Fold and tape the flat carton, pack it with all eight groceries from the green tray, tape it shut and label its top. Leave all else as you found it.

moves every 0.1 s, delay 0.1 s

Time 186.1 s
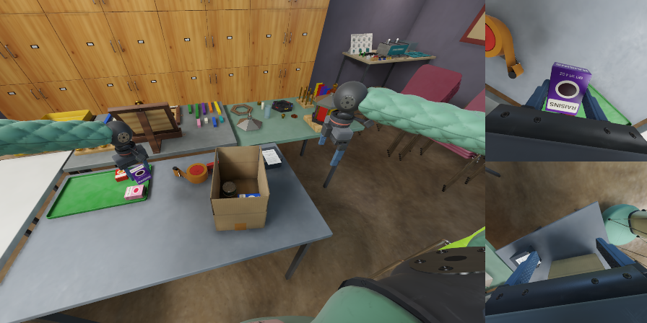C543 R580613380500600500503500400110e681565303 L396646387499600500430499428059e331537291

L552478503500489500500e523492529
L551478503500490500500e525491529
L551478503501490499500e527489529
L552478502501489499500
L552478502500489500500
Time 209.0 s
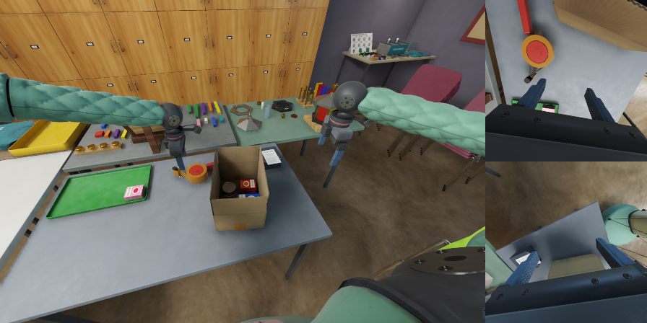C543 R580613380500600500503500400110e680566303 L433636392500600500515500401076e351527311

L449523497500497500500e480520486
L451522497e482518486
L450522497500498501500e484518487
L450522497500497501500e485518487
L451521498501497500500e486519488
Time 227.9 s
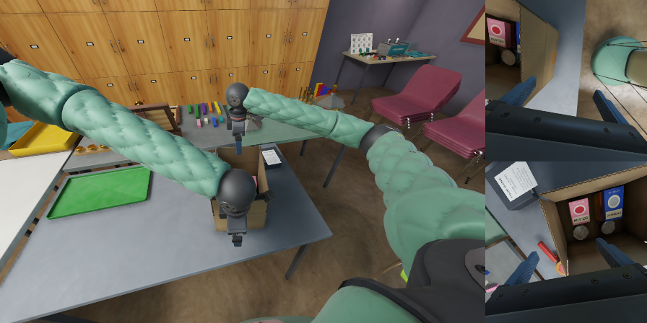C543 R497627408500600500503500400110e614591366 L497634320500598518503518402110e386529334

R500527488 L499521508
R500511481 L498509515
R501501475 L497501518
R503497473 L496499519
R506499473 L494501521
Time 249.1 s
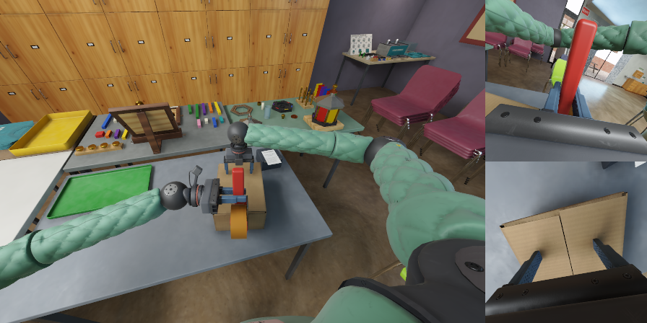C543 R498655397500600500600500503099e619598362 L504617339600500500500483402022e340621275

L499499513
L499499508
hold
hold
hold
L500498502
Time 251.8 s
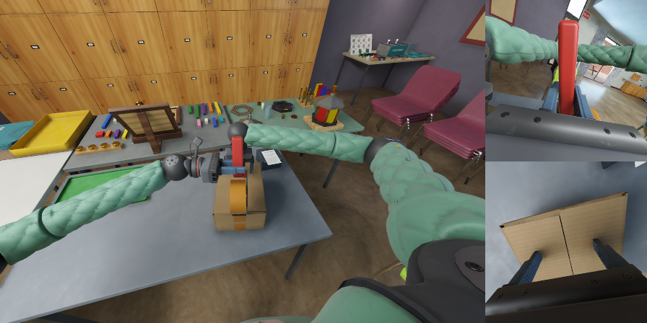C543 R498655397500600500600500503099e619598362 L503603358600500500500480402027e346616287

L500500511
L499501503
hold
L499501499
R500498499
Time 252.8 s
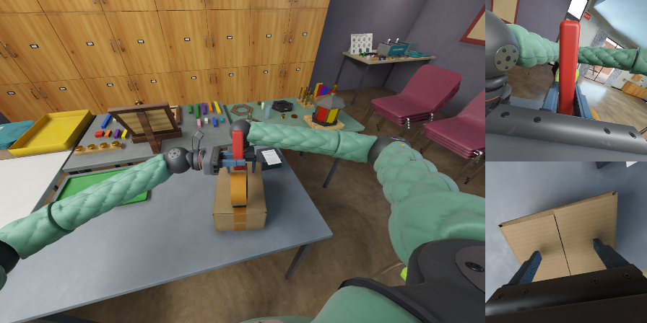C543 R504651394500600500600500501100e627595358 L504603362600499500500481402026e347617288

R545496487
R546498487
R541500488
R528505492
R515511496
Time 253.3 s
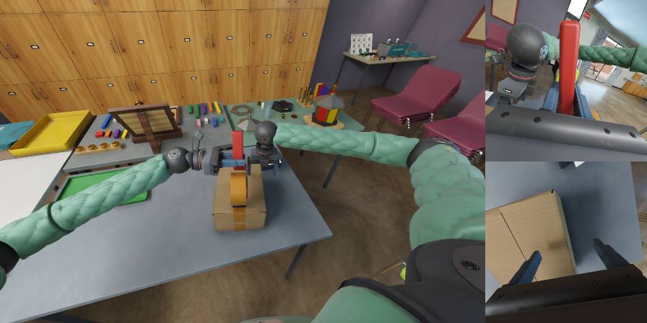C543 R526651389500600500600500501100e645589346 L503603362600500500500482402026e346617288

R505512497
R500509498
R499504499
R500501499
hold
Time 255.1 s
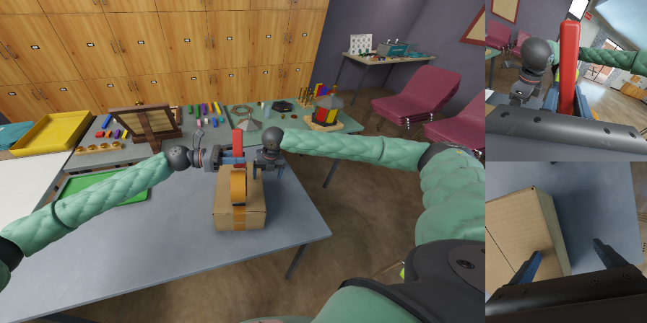C543 R528655388498600500600502501099e647590344 L503603369600500500500475403026e350617293

L499502534491500500500
L499503534490500500500
L499503535490499500500e523509516
L500505534490499500500e524511515
L500506534490499500500e523506517
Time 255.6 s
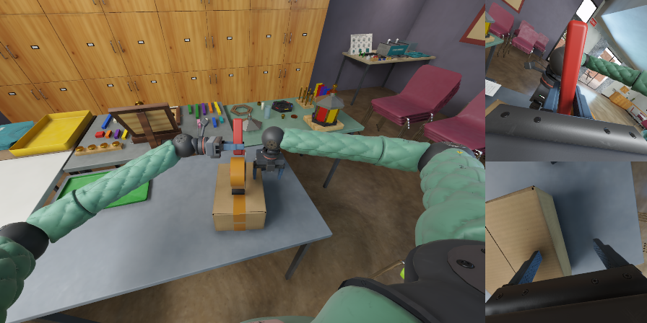C543 R528655388498600500600502501099e647590344 L503605388600500500500456410024e360621300

L499506534490499500500e524506517
L499506533490500500500e527509516
L499508534490500500500e527505518
L499508533490499500500e526503518
L499508533490499500500e530508517
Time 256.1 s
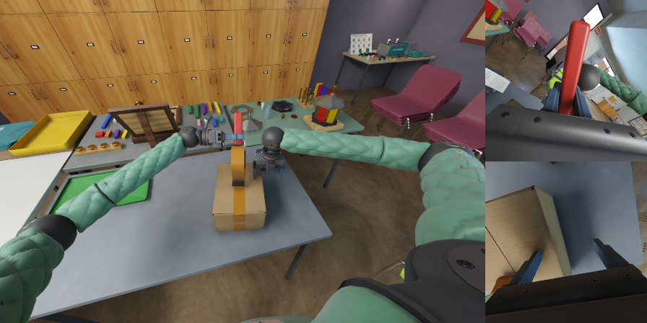C543 R528656388498600500600502501099e647590344 L503610406600500500499438422024e371622308

L499509533490500500500
L500510532490499500500
L500511533490499500500
L499511533490499500500e536503518
L499511532491500500500
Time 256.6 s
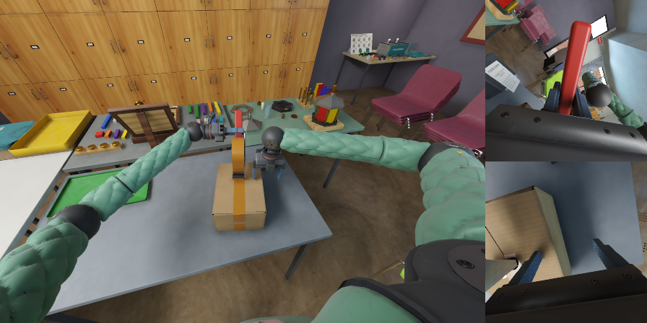C543 R528655388498600500600502501100e647590344 L503616425600500500500422437023e385623316

L500512531490500500500
L499511530492499500500
L499511528492499500500
L499511527492499500500e540495518
L500511527493499500500e543492520
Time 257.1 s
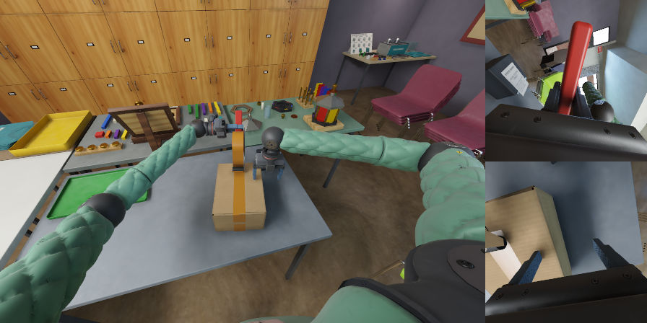C543 R528656388498600500600502501099e647590343 L502623442600500499499412453023e401620325

L501512526492499500500
L500511527493499500500
L499509523494499500500
L499506520496500500500
L499504515498500500500
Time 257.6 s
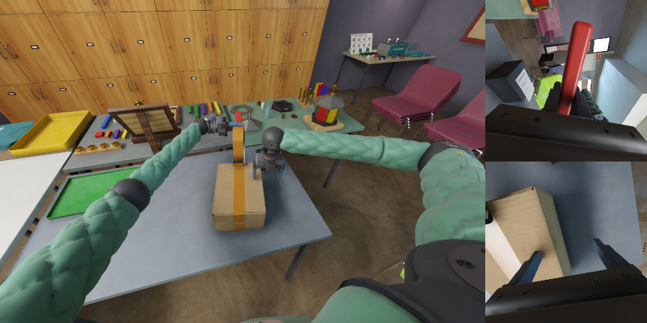C543 R528656387498600500600502501100e647590343 L502630456600499500499405467023e419611334

L500503511
L500506505500499501500
L500508499
L499508493
L499507488
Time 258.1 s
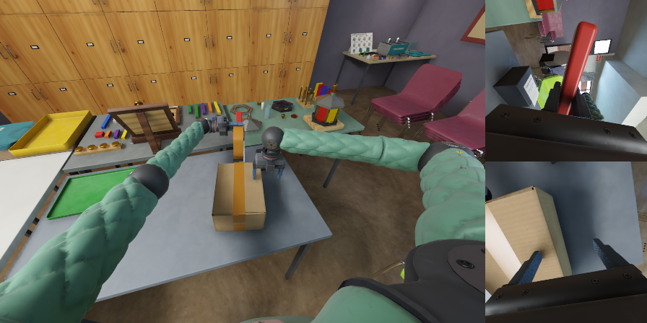C543 R528656387498600500600502501100e646590343 L502635461600500500500405468022e429606338

L499508488
L499510491
L501510492499500499500
L501507491501500499500
L500497487504500500500
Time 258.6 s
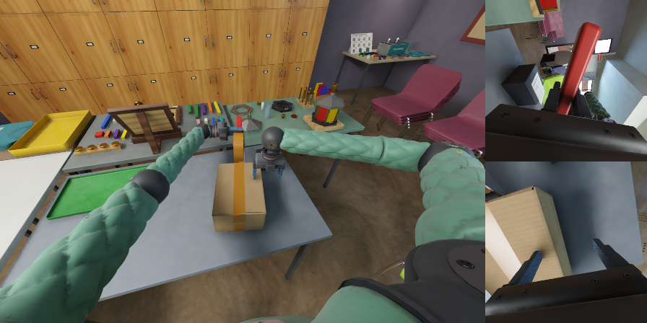C543 R528656387498600500600502501100e647590343 L502642459600500500500406466024e429611335

L499485485508500500500e484507495
L497481483511500500500e480507495
L499476480514501500500
L500474478516501500500
L500473477517501499500
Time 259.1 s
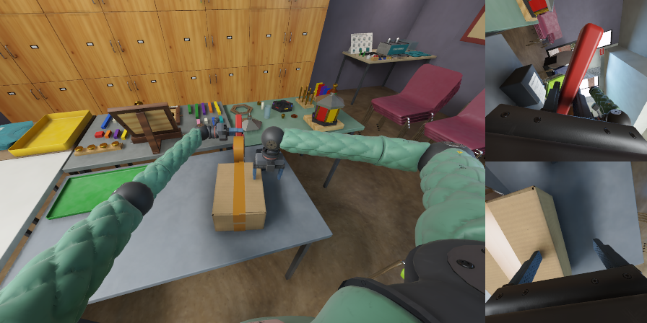C543 R528655387498600500600502501099e647590343 L503635451600500500501416446024e411620328

L499474476518500499500
L499477475518500500500
L499481474517500500500e485508490
L499482476515501500500
L499486480512501500500
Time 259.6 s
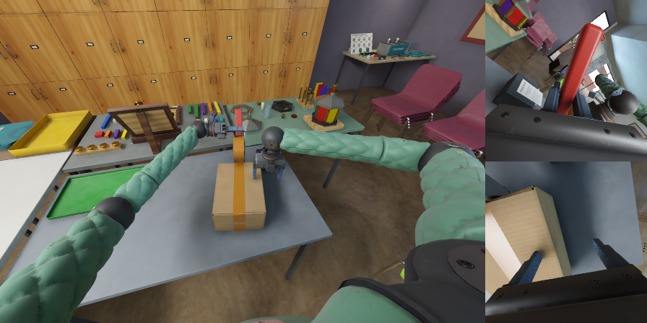C543 R528656387498600500600502501099e647590343 L503624439600500501501439421024e398626320

L499491488
hold
hold
hold
L500501501496500500500
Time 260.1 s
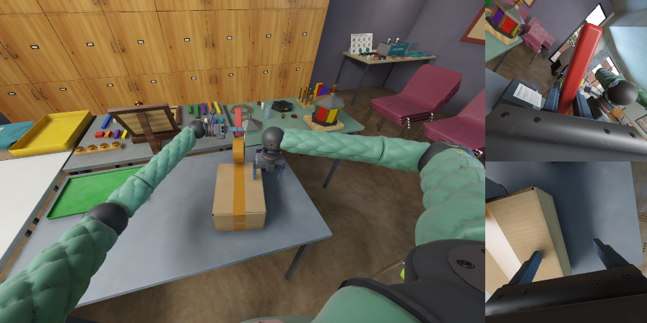C543 R528656388498600500600502501099e647590343 L502621435600500500500446416024e397628318

L500502504493500500500
L500503506491500500500
L500503506491500500500
L499499501496500499500
L499495494500500499500
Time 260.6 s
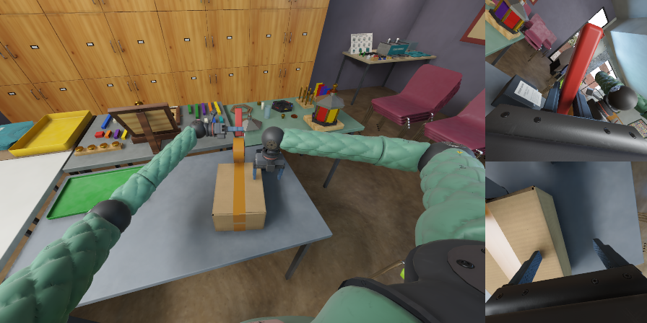C543 R528656387498600500600502501099e647590343 L503623438600500500500439421024e399626320

L499494490503500500500
L499493488504501500500
L500494488504501500500e499500500
L500495489503501500500
L500497492
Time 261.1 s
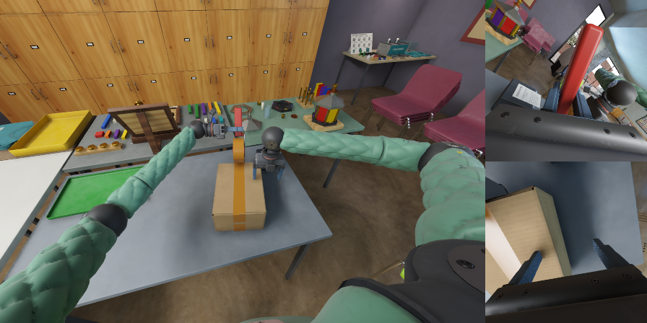C543 R528655388498600500600502501099e647590343 L502620434600500501500448415024e396628317

hold
hold
L500500497498500500500
hold
hold
R500498499 L499498505
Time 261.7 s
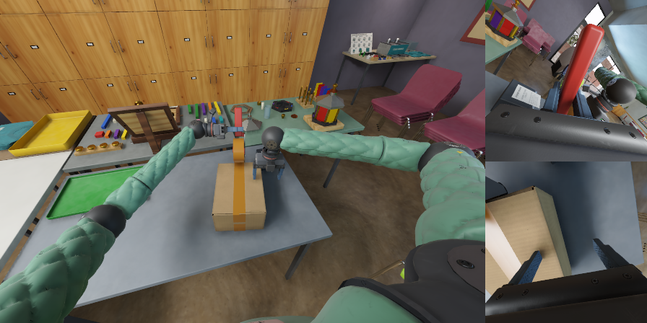C543 R528655388498600500600502501099e647590343 L503620433600500501500449414024e395628317

R501491500501502498500 L499495514497501500500
R502483503503503500500 L500484521497500500500
R503479505505505503500 L500474523
R505484507507507507500 L498466518499500502500e513469522
R507492510509509510500 L496465510499500504500e504468519
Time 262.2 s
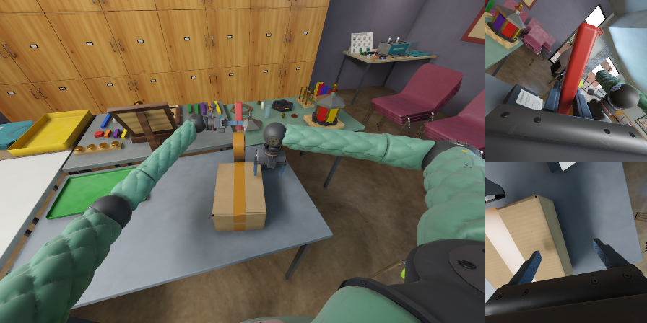C543 R529649389495600505600505495100e651587340 L503613442600500500500446416023e401619324

R507496513510510511500 L491475507500499508500
R507499514510510511500 L487490507501500513500
R507500515511510512500 L483503509501500516500
R508500515511510513500 L481512509501500518500
R508499514511509513500 L481522507501501519500
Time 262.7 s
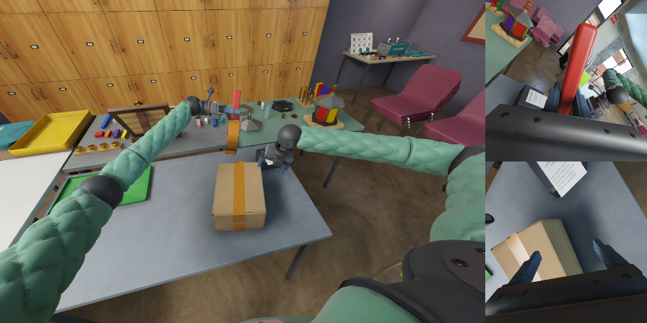C543 R534649397477594526594528480100e661584329 L497607448598522500511449415022e395604330

R508497513511508513500 L480526506501501519500e505474512
R508497513511507514500 L479529504501500519500e505477511
R508498514512506514500 L477531503501500520500e506479510
R508497514512506514500 L477533501501501520500e509483509
R509497514512505515500 L476534499500501520500e509485509
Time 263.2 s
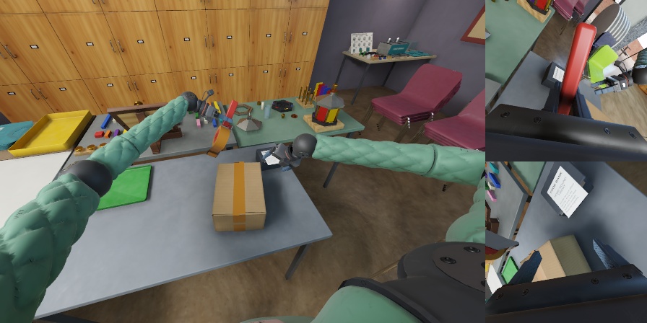C543 R538648405460578548580555477100e669581318 L486624451584554500527460412022e391594333

R508497514512503515500 L477533497500501519500e508487507
R508497513512502515500 L477533494501501519500e506489506
R508496512511501515500 L478533491501502519500e507491505
R508496511510499514500 L480531489500502519500e508492505
R506496509509498512500 L484526489499501516500e509495504
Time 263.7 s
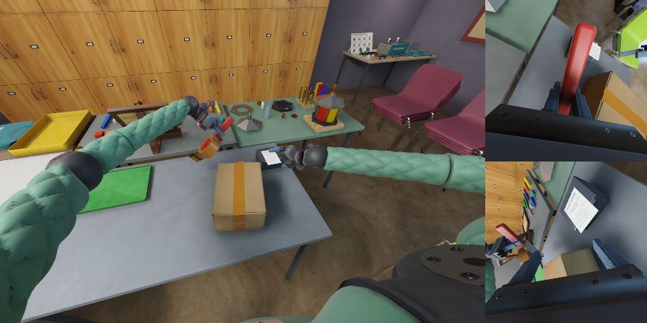C543 R543647413444553564561579487100e674580310 L474644449560580500536473410022e388588333

R505498506507497510500e500512495 L487520491500501513500e510497505
R503497505506497508500 L489515492500501511500e510498504
R504497505506497508500 L489516491500501511500e510497505
R504498504505496508500 L489518490499501511500e511497505
R505497504505495508500 L490518489499501512500
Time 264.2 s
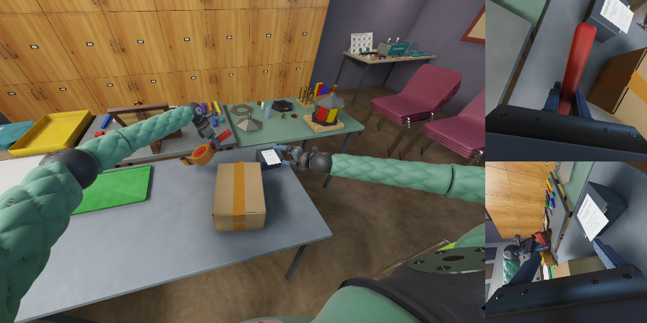C543 R545646417433534565546589501100e675588304 L467656445541591501539483410022e386586333

R505497505505494508500 L490519488500501513500
R507498507505491509500 L488523486500501515500
R507496508506488510500e488538493 L487528483499502518500
R508497507504485510500e487532499 L487531483499502518500
R509498507502484509500e487521509 L489531485499502516500
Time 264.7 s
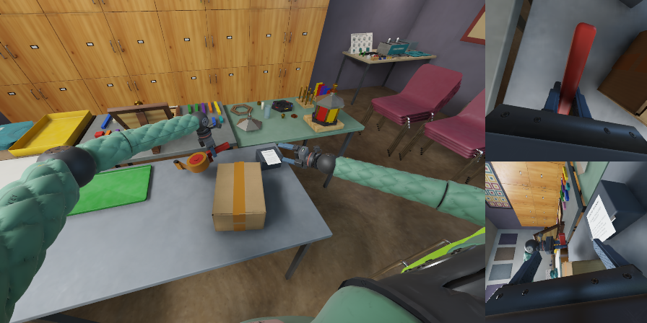C543 R549646422418516555529594516100e672604297 L462670438515599500539494408022e387584334

R508498507501483507500 L491529488499501512500
R508499506499482505500 L495525492500501507500e519512505
R509498506497481503500 L497519495500500504500e518510505
R509498506496482501500 L499513497
R509499506495482500500 L500507498
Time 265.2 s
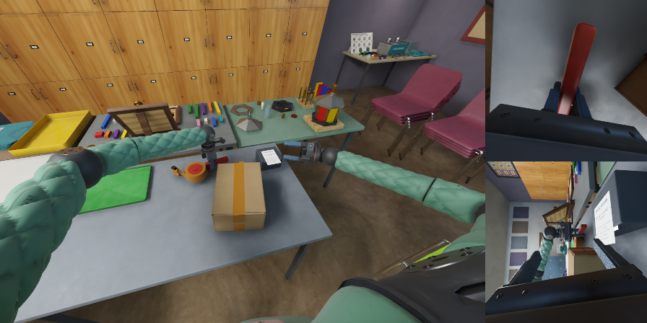C543 R554646426403508525513597520100e667606307 L458685434501600500539500408022e390588334

R510500506493482499500 L499502499
R510501506492483498500 L499500499
R510502506492484497500 L499499498
R509510505492485497500
R508518505493487496500
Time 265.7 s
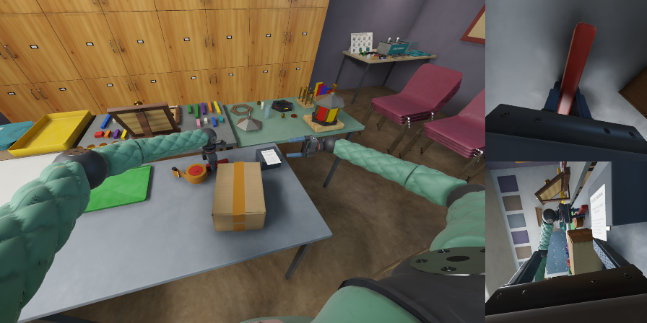C543 R560648430401511492510599511100e657608320 L458687434499600500539500408022e391588334

R506529503494490497500
R505536502496493498500
R503532500497496498500
R501521500499497499500
R500509499500499499500
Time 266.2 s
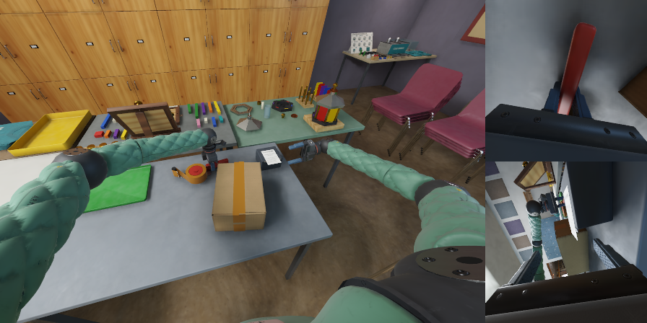C543 R563664432404514477513599503100e647615328 L458687434500600500539500408022e391588334

hold
hold
R500498499
hold
hold
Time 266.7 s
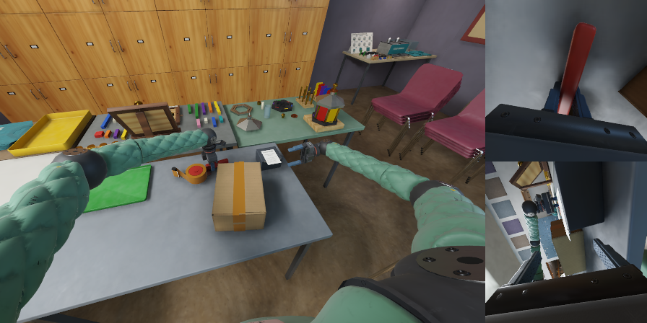C543 R563666432404514476514599503100e647616328 L458687434500600500539500408022e391588334

hold
R500497499
hold
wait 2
R492501497500500500460 L500499499500500499538
R483503495500499500460
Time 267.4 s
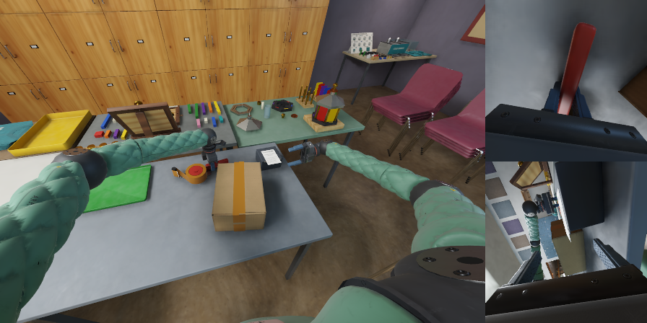C543 R563666432404514477514599503100e647616328 L458687434500600500539500408022e391588334

R476504493500499500460
R473503492500500500469
R475502492 L499498498
R481499493 L499496498
R485498494 L500490499
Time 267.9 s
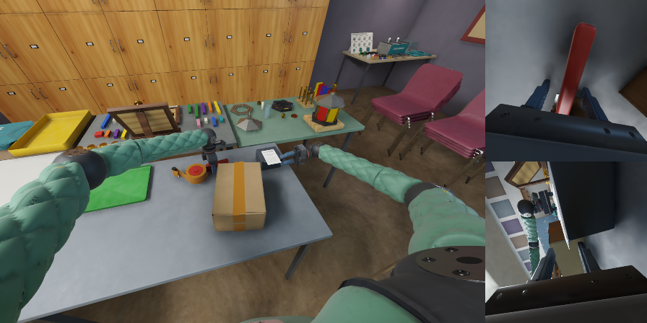C543 R551668429404514476514599503045e644619328 L458687434500600500539500408060e391588334

R490499496 L500482499
R495499498 L500469498
R498498498 L502457497500499500500e500482504
L507449495500496500500e500476505
L511448491500493500500e501477505
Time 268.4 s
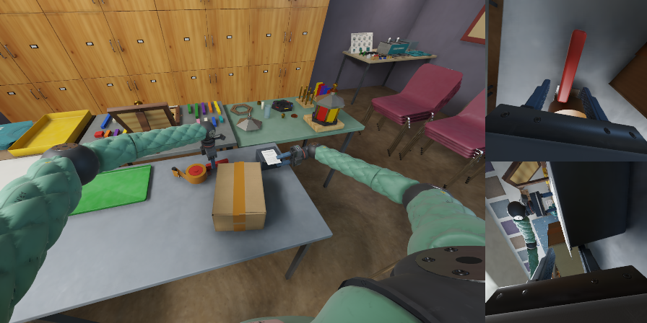C543 R547668428404514476514599503045e644620328 L460672433500600500540500408060e386579334

L515450488500490500500e502478505
L519451486500488500500
L523456484500485500500
L524463482499484500500
L527469480499483500500
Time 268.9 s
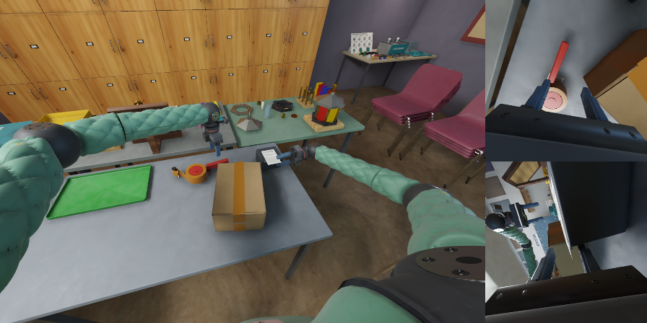C543 R547668428404514476514599503045e644620328 L469647427500600501560501420060e384566335

L529473480500482500500e514492507
L530473479500481500500e516490508
L529474479500481499500e514490507
Re492504507 L529476479500481499500
L528475479500481500500
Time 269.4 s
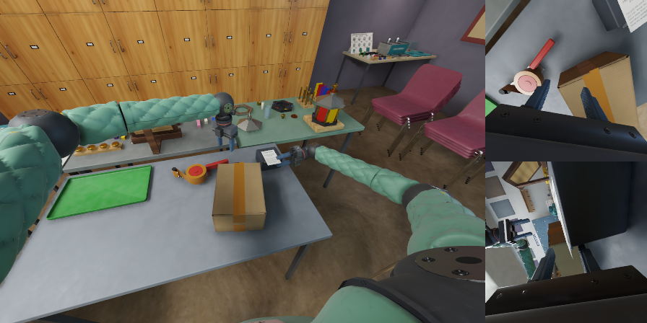C543 R547668428404514476514599503045e644619329 L485633417500600501583500444060e387558337

L530473479499481500500
L530475478499481500500
L529475479500482500500
L528475479500482500500
L527477480500482499500
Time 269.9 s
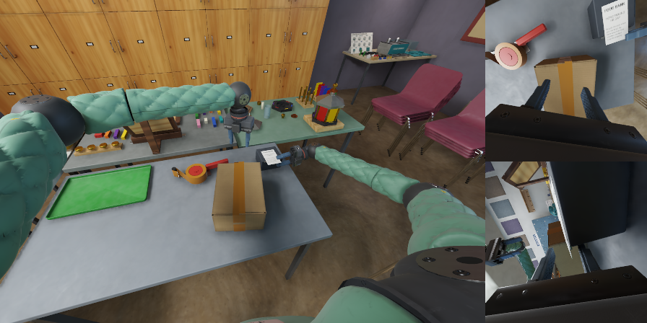C543 R547669428404514476514599503045e644619329 L501621406500600500597500477060e393552340

L525478482500484499500e520491507
L518483487500488500500e518492506
L512488490500492500500
L505494494
R499498499
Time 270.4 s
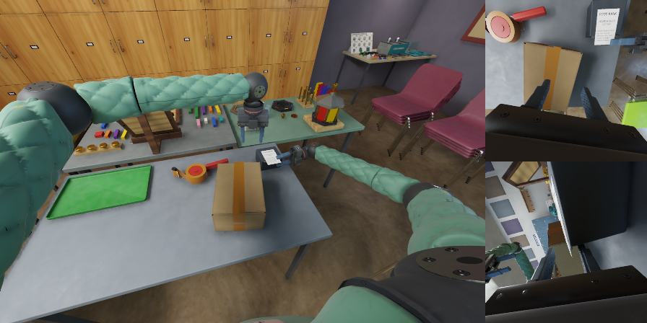C543 R547668428404514476514599503045e643619329 L511612399500600500600500500060e398548341

hold
hold
R500498499501500500460
R500498499501500500460 L500498498
R500498498500500500460
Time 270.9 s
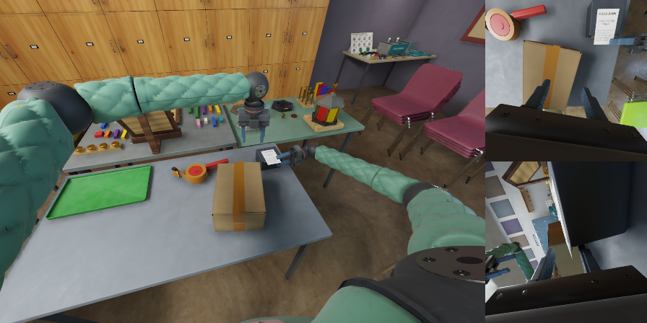C543 R547668428404514476514599504035e644619329 L511612399500600500600500500060e398548341

R499498498500500500465
hold
hold
hold
hold
